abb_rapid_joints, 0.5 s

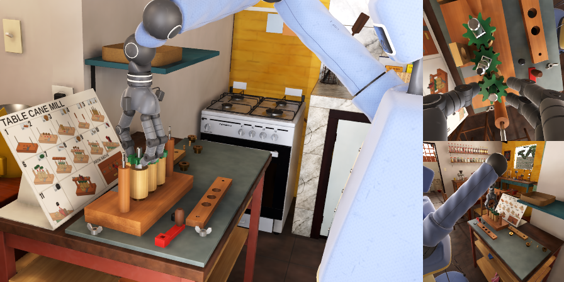R joints 131 0 -109 97 -66 40 14, 645 208 179, -1 0 -100, -99 12 1, 44, tips 0 -35 176, 15 32 178, -15 33 178. Torso joints 510. Base. Camera -29 1018 573, 47 -82 -32, -85 -52 6
MoveAbsJ [131.5,0.4,-109.0,96.6,-66.0,39.6,14.4], vmax, fine, tool0;
g_MoveTo 44.4;
Set_thumb [0.0,-34.8,176.4];
Set_index [15.2,31.7,178.0];
Set_middle [-15.2,32.6,178.0];
Set_torso [509.6];
Set_base [0.0,0.0,0.0];

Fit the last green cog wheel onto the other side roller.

MoveAbsJ [130.7,0.4,-109.1,97.0,-65.7,38.6,14.8], vmax, fine, tool0;
g_MoveTo 29.5;
Set_thumb [0.0,-23.4,174.0];
Set_index [15.2,23.5,176.5];
Set_middle [-15.2,23.8,175.8];
Set_base [0.0,0.1,0.0];
